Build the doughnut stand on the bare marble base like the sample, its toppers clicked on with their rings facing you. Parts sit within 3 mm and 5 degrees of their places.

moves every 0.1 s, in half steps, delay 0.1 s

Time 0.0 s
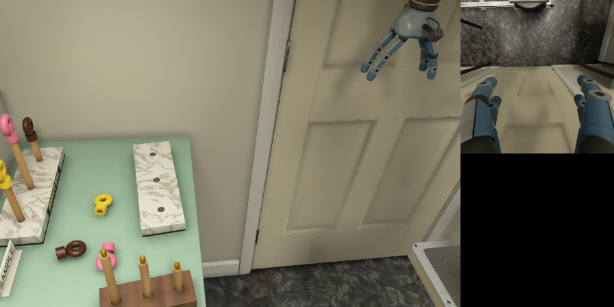C541 R606607455500600501401500486126t518426647i518574647m482574647r482426647e626486383

hold
B500501504
B500502513
B500504527
B500505540
B500507551
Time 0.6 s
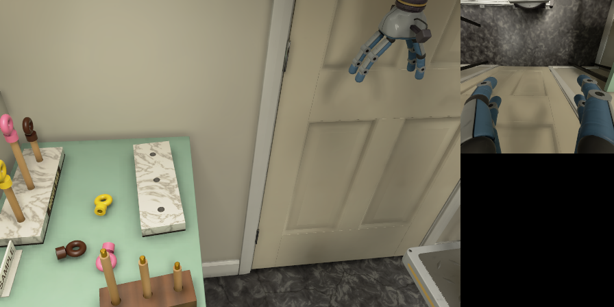C541 R595607452500600501402500480126t518426647i518574647m482574647r482426647e621486382

B501509560
B502510568
B502510573
B502510575
B502510574
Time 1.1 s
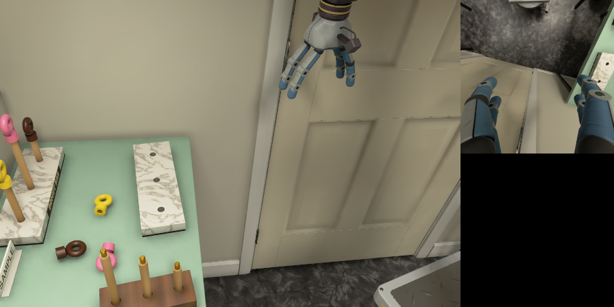C541 R550607434500600501410500457126t518426647i518574647m482574647r482426647e594486373

B503510571
B504509565
B504507557
B503506547
B502505536
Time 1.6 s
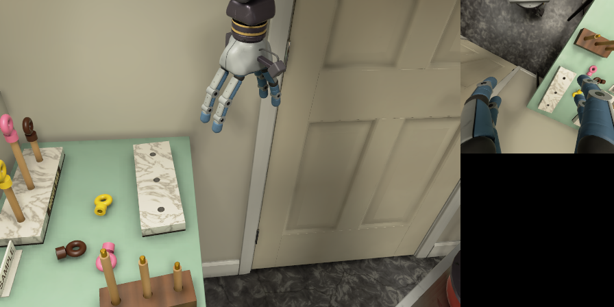C541 R511608406500600501423500436126t518426647i518574647m482574647r482426647e567486356

B502503523
B501501510
hold
hold
hold
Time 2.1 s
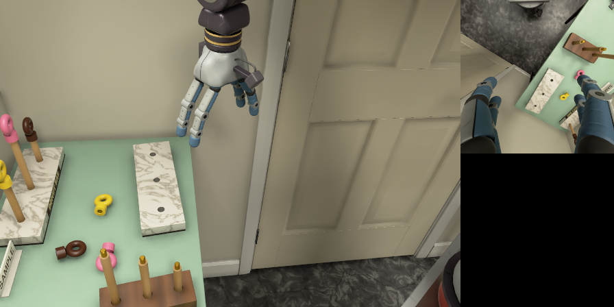C541 R502607398500600501427500432126t518426647i518574647m482574647r482426647e560486351

hold
hold
R498508504e496508504
R495524506e491518509
R493542505e489528513
R498548502e489532513
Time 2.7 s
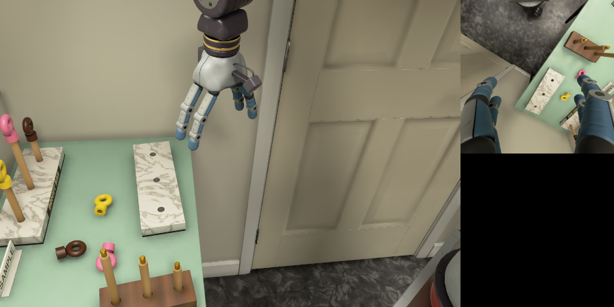C541 R502611399500600500427500432126t518426647i518574647m482574647r482426647e559488352

R502552500e491532511
R504542496e495528506
R505530494e502524500
R505514494e506514497
hold
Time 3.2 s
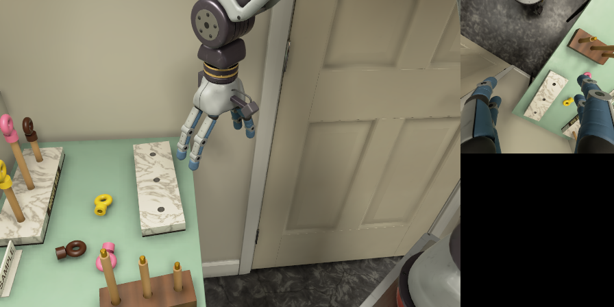C541 R502622399499600501427500432126t518426647i518574647m482574647r482426647e557496354

R502498498
hold
hold
R494502495t500501500i500499500m500499500r500501500
R491502491t500505500i500495500m500495500r500505500
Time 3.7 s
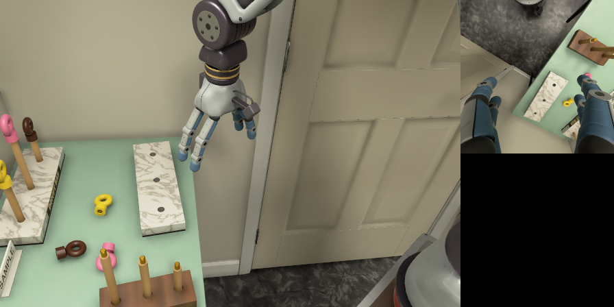C541 R503622398500600500427500432126t518426647i518574647m482574647r482426647e558496354

R486500484t500508500i500492500m500492500r500508500
R480500480500502500500t500510500i500490500m500490500r500510500
R475502473500504500500t500510500i500490500m500490500r500510500
R471502471500506500500t500508500i500490500m500490500r500510500
R466502464500508500500t500506500i500490500m500490500r500510500
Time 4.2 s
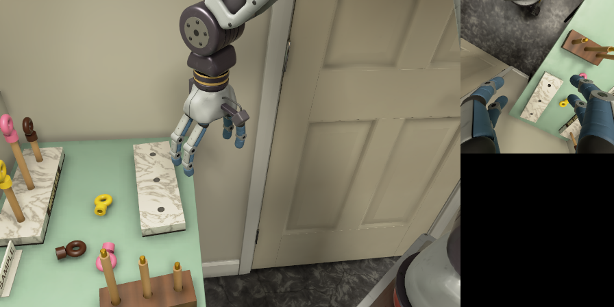C541 R497623392500600501426500433105t518440647i518560647m482560647r482440647e556496352

R462502460500512500500t500505500i500489500m500489500r500511500
R460502457500516500500t500506500i500489500m500489500r500511500
R460504457500518500500t500507500i500489500m500489500r500511500
R460504457500520500500t500508500i500489500m500489500r500511500
R458502457500520502500t500508500i500489500m500489500r500511500
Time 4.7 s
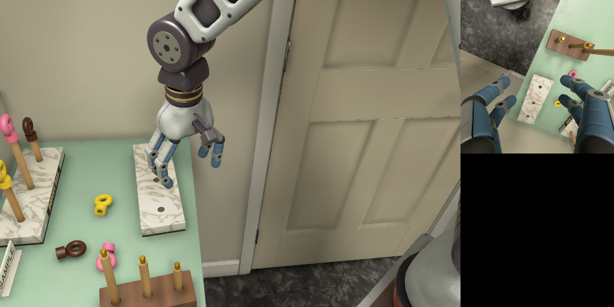C541 R488623382500600501418501443081t518448647i518546647m482546647r482454647e550498348

R458502457500520502500t500508500i500489500m500489500r500511500
R460502457500520500500t500508500i500489500m500489500r500511500
R460502457500520500500t500508500i500489500m500489500r500511500
R459502455498518500500t500509500i500494500m500494500r500506500
R459504455498518500500t500510500i500496500m500496500r500504500
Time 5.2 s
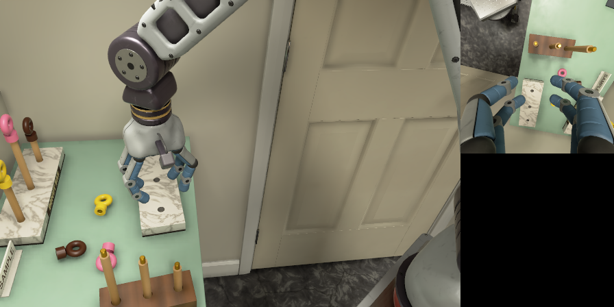C541 R476624369500600501408500461049t518463647i518528647m482528647r482472647e544500343

R458504457500520502500t500511500
R460502457500520502500t500512497i500482494m500482494r500518494
R460500457500518500500t500501500i500499500m500499500r500501500
R460502457500516500500t500501500i500501500m500501500r500499500
R460504459500514500500t500499501i500508502m500508502r500492502
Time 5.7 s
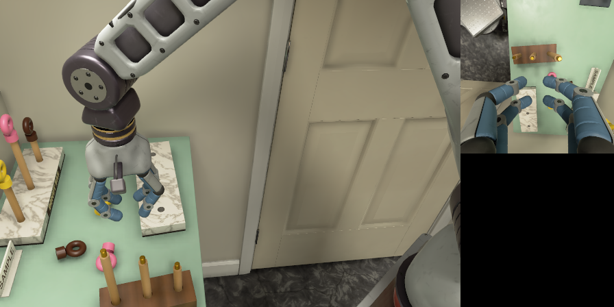C541 R465625357500600501402500478028t518475646i518519645m482519645r482481645e538503339

R466506464500510502500
R471512469500506500500
R482516480500504500500
R491524491
R498522500500502502500
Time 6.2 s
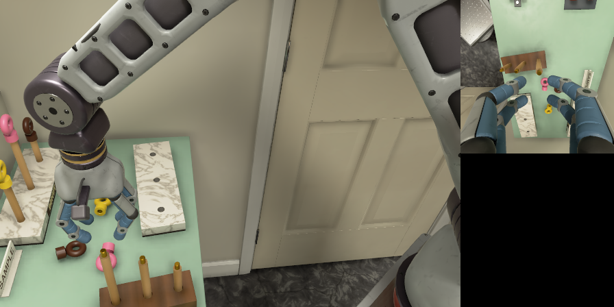C541 R457627349500600501401500485033t518475647i518525646m482525646r482475646e532507335

R498516500
R500506500
hold
hold
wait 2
R498514500t500503500i500497500m500497500r500503500
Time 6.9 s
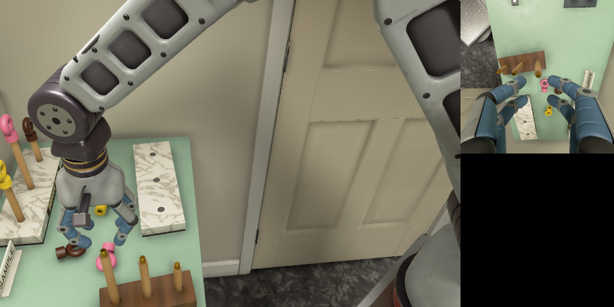C541 R457630349499600501401499486033t518475647i518525646m482525646r482475646e530508335

R496530500t500504499i500495499m500495499r500505499
R496542500t500501500i500499500m500499500r500501500
R500546498t500503500i500498500m500498500r500502500
R500544498t500500501
R500534500t500504499i500494499m500494499r500506499
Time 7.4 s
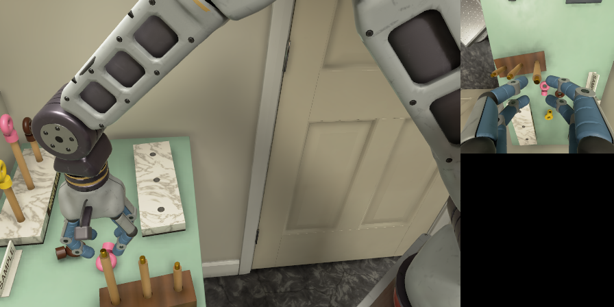C541 R456639348499600501401499486028t518478646i518522646m482522646r482478646e526512336

R500518500t500501500i500500501m500500501r500500501
Ri500501500m500501500r500499500
Rt500504499i500495499m500495499r500505499
Rt500501500i500499500m500499500r500501500
Rt500503500i500496500m500496500r500504500
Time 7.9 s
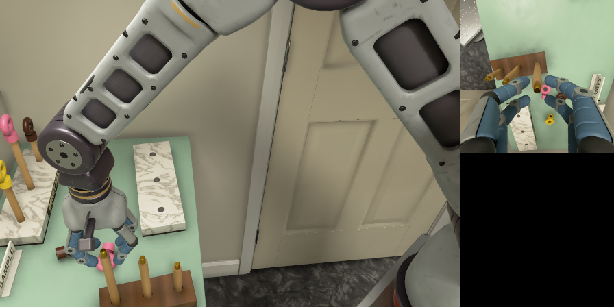C541 R457643348499600501401499486024t518480646i518520646m482520646r482480646e523514336

Rt500503501i500497501m500497501r500503501
Ri500496500m500496500r500504500
Rt500504500i500496500m500496500r500504500
Rt500504498i500494498m500495498r500505498
Rt500507497i500489496m500490496r500510496
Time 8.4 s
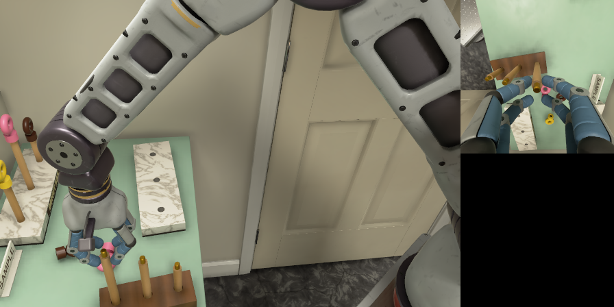C541 R456643348499600501401499486014t518485647i518515647m482514646r482486646e523514336

Rt500511495i500483492m500486493r500514493
Ri500484493m500489495r500511495
Rt500511496m500492497r500508497
hold
Ri500484494m500492497r500508497
hold
R500498500
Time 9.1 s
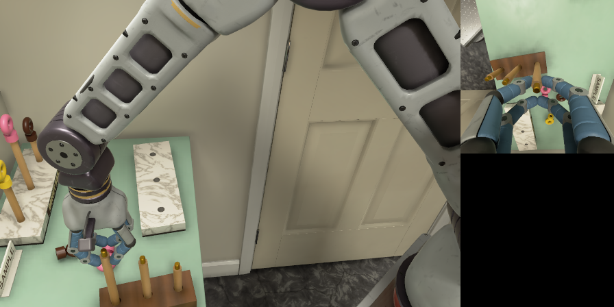C541 R456643348499600501401499486011t518487646i518513646m482506643r482494643e523514336

R500484500
R500468500
R500456500
R501452506
R503452530
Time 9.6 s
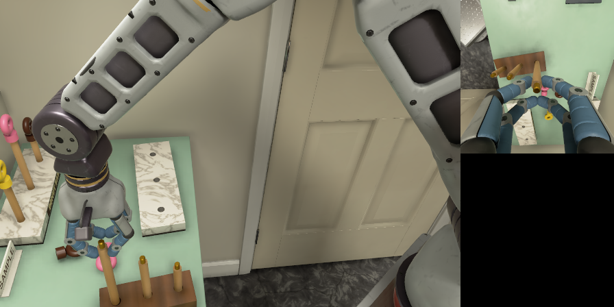C541 R456636348499600501401499486011t518487646i518513646m482506643r482494643e526511336

R506462559
R506478587
R508492608
R511502618
R511500618
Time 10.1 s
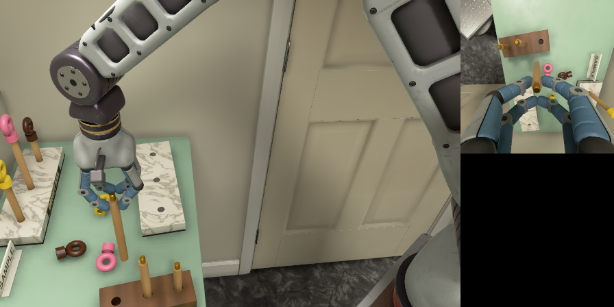C541 R458629370499600501401499486011t518487646i518513646m482506643r482494643e531509344

R511500620
R511502620
R511500618
R509500618500500500500
R509500618
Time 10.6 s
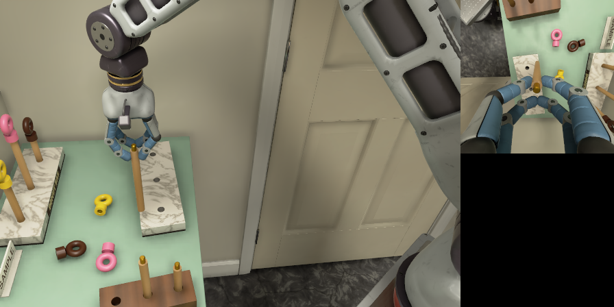C541 R461629400499600501401499486011t518487646i518513646m482506643r482494643e531515360

R509502616
R509504604
R508510587
R506522551
R502530518
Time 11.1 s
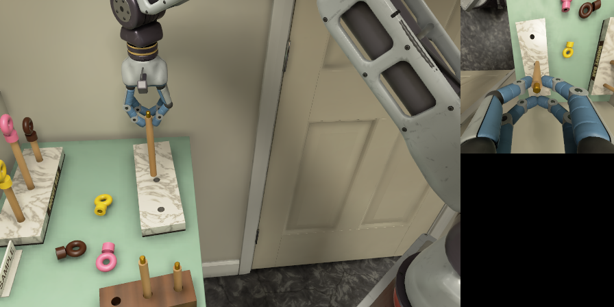C541 R463631430499600500401499486011t518487646i518513646m482506643r482494643e530525376

R500520502
hold
R500500500
hold
hold
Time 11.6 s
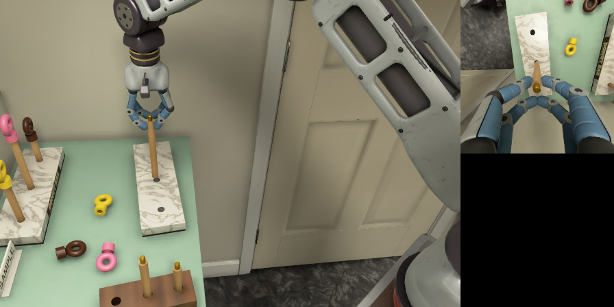C541 R464634431499600501401499486011t518487646i518513646m482506643r482494643e529528378

hold
R500502500
R504504504
R504506504
R502508502
R500512500
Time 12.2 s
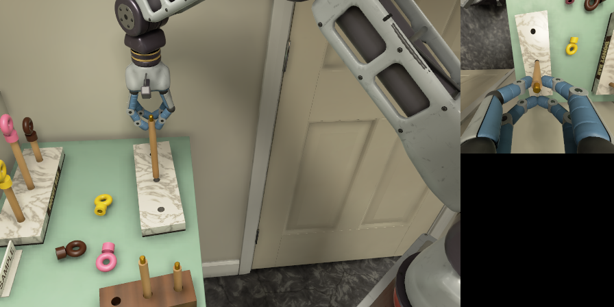C541 R464635432499600501401499486011t518487646i518513646m482506643r482494643e529528378

R500512500
R500510500
R500510500
R500510500
R500510500
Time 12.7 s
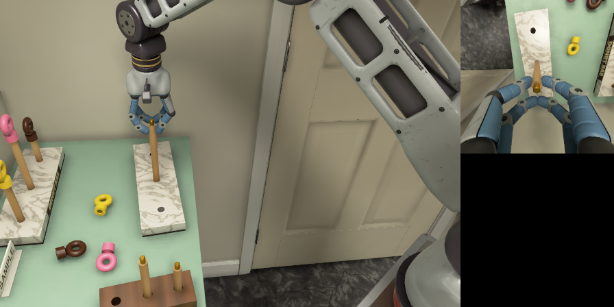C541 R464638432499600501401500486011t518487646i518513646m482506643r482494643e528529379

R500510498
R500512498
R498512498
R498512498
R500510498
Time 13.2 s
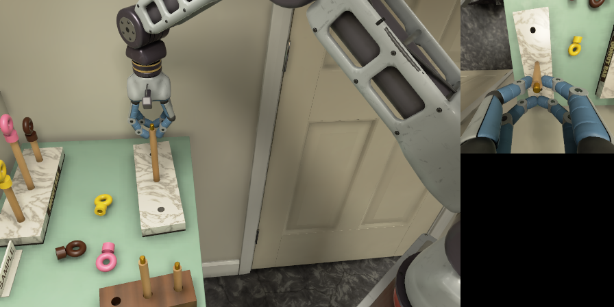C541 R464641432499600501401500486011t518487646i518513646m482506643r482494643e528531379

R500510500
R500508500
hold
hold
Rt500506498i500492497m500496498r500504498
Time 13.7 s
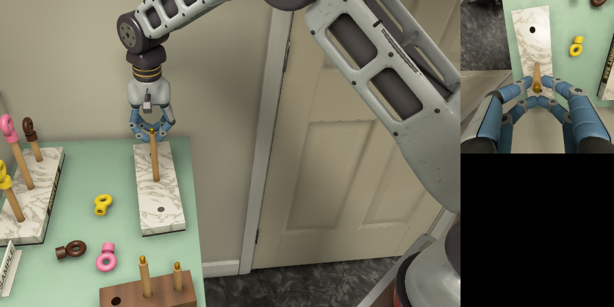C541 R464643432499600501401499486011t518487646i518513646m482506643r482494643e527531380

Rt500501500i500499500m500499500r500501500
Rt500499500i500501500m500501500r500499500
hold
Rt500499500i500501500m500501500r500499500
Rt500499500m500501500r500499500
Rt500495499i500505499m500505500r500495500
Rt500494500i500506500m500510502r500490502
Rt500496500i500505500m500510502r500490502
Rm500508502r500492502
Rm500505501r500495501
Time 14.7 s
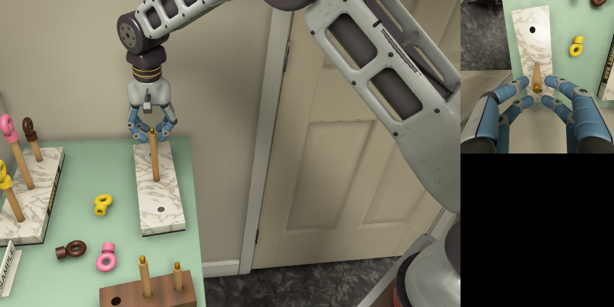C541 R464644431499600501401499486025t518479646i518520646m482516645r482484645e527531380

hold
hold
R500484500t500496500i500503500m500504500r500496500
R500468500i500504500m500505500r500495500
R500456500
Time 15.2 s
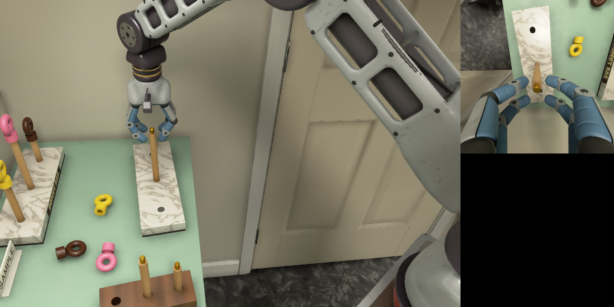C541 R464642431499600501401500486027t518478647i518522647m482521646r482479646e527531380

R500454496
R503452476
R504458448
R507478416
R510500394
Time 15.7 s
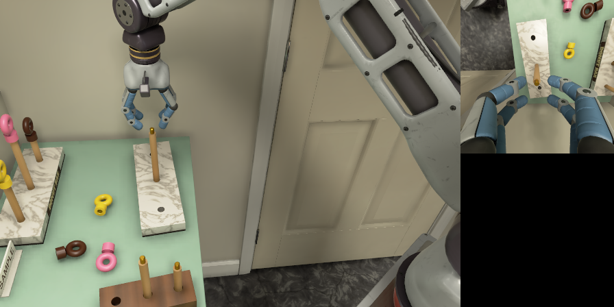C541 R464630426499600501401499486034t518475647i518525647m482525646r482475646e531523374

R511508386
R511508386
R511510384
R511510384
R511510384
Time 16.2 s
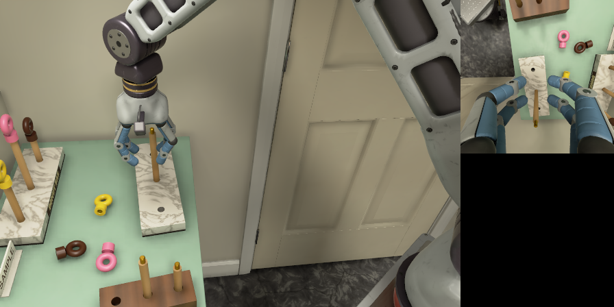C541 R467631399499600501401499486034t518475647i518525647m482525646r482475646e534511358

R511510386
R511510386
R510510388
R509514402
R509518422
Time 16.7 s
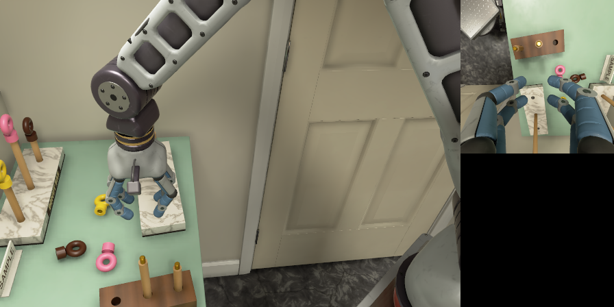C541 R470634364499600501401499486034t518475647i518525647m482525646r482475646e535505343

R505526454
R502530482
R500522498
hold
hold
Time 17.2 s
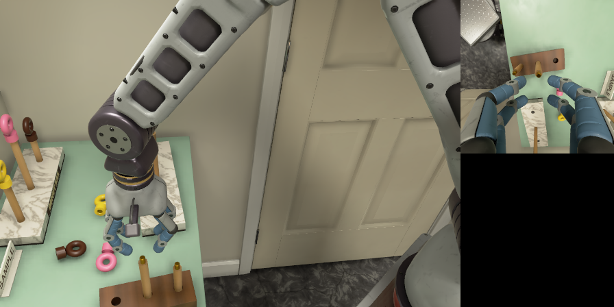C541 R472641353499600501401499486034t518475647i518525647m482525646r482475646e533506338

hold
hold
R496512500t500503500i500497500m500497500r500503500
R494528499t500503499i500496499
R496542500t500507498i500490497m500491498r500509498
R498546500t500502500i500498500m500499500r500501500
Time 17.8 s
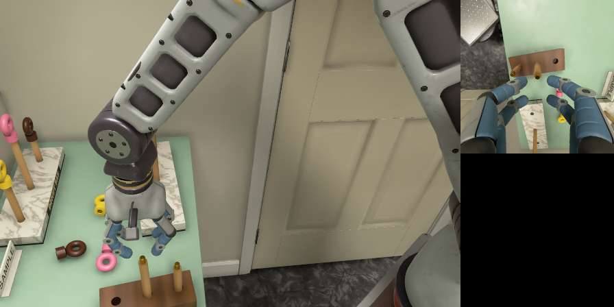C541 R471644353499600500401499486030t518477646i518523646m482523646r482477646e531508339

R498542500t500503501i500498501m500497501r500503501
R500532498t500500501i500500501m500499500r500501500
R500518498t500505499i500492498m500491498r500509498
Rt500501500i500499500m500499500r500501500
Rt500503499i500497499m500497499r500503499
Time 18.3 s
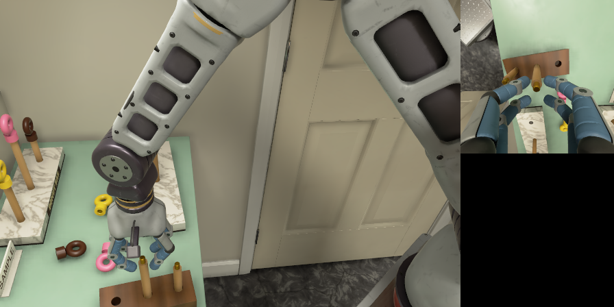C541 R471653353499600500401499486021t518481646i518519646m482519646r482481646e525513340

Rt500499501i500502502m500502502r500498502
Rt500503501i500498501m500498501r500502501
Rt500503501i500497501
Rt500502500i500498500m500498500r500502500
Rt500504498i500494498m500494498r500506498
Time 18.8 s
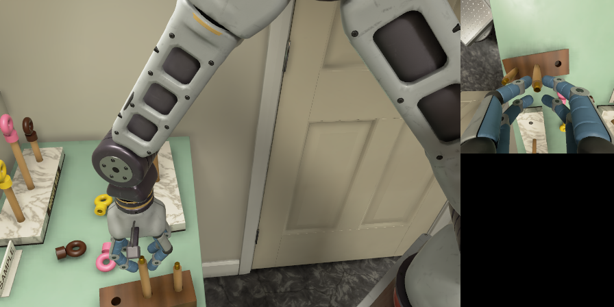C541 R471653353499600500401499486014t518485647i518515647m482515646r482485646e525513340

Rt500508496i500488495m500489495r500511495
Rt500511495i500483492m500485493r500515493
Ri500484493m500489495r500511495
Rr500508497
Ri500484494
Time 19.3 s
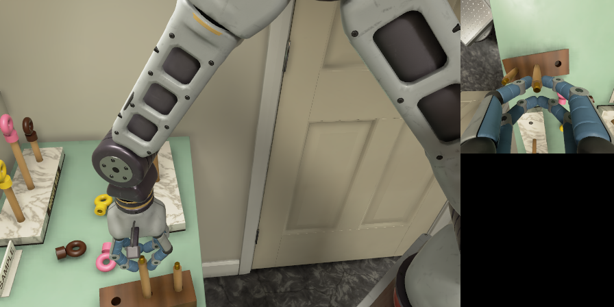C541 R471653353499600500401499486011t518487646i518513646m482506643r482494643e525513340

hold
R500498500
R500484500
R500468500
R500454500
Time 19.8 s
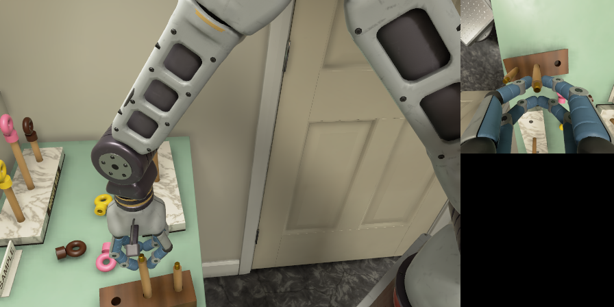C541 R471652353499600500401499486011t518487646i518513646m482506643r482494643e525512340

R500442502
R499424506
R498408514
R497394526
R496388536
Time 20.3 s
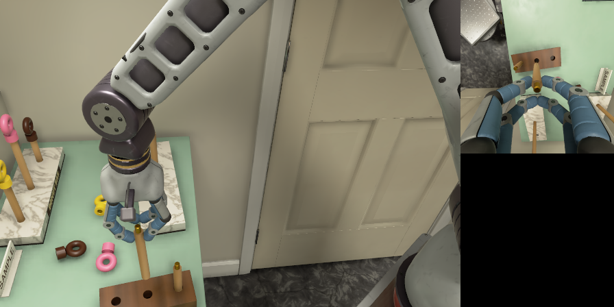C541 R470633354499600501401499486011t518487646i518513646m482506643r482494643e536504338

R493388544
R492392551
R491398563
R490404573
R489416585
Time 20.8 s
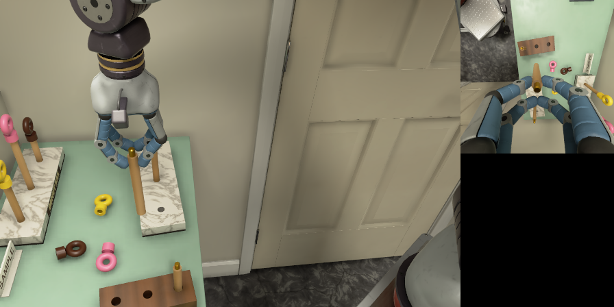C541 R468601369499600500401499486011t518487646i518513646m482506643r482494643e549497340

R487426595
R486444605
R485462613
R483480619
R483494621
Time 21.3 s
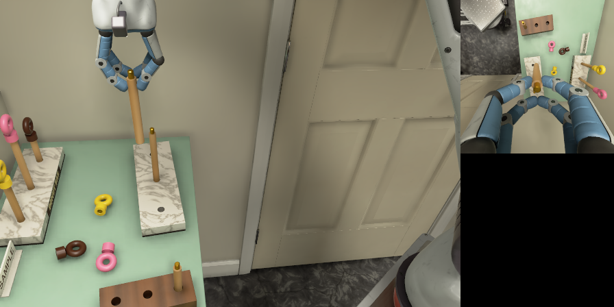C541 R465585397499600500401499486011t518487646i518513646m482506643r482494643e547500350

R485512619
R485528617
R486546611
R487562603
R488576591
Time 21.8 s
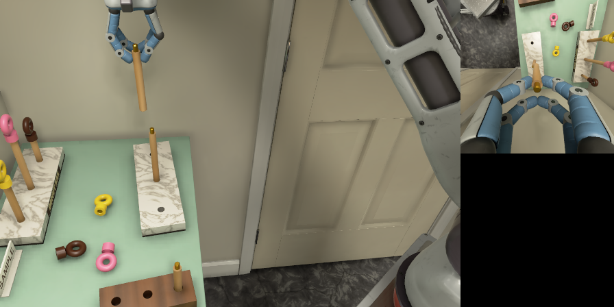C541 R461592429500600500401500486011t518487646i518513646m482506643r482494643e536515369

R489590581
R490600569
R491606561
R494610552
R495612544
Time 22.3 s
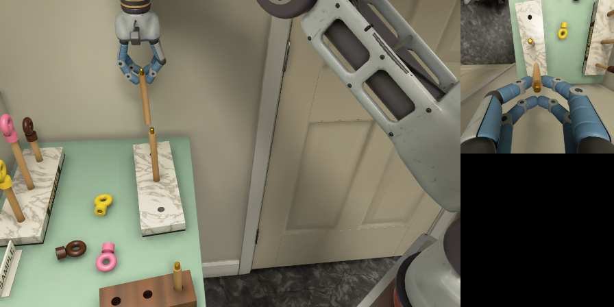C541 R458615448500600500401500486011t518487646i518513646m482506643r482494643e528536385

R496604532
R496592522
R497568512
R500546504
R500520500
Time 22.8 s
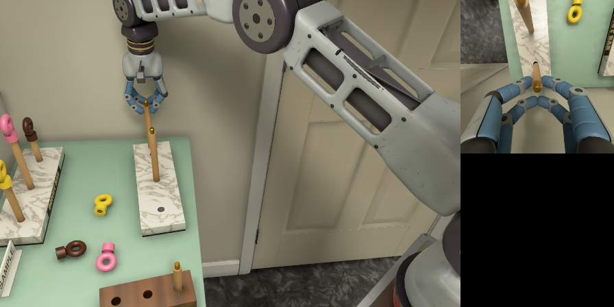C541 R457641456500600500401500486011t518487646i518513646m482506643r482494643e523553392

R500508500
hold
hold
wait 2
R502502500
R504506500
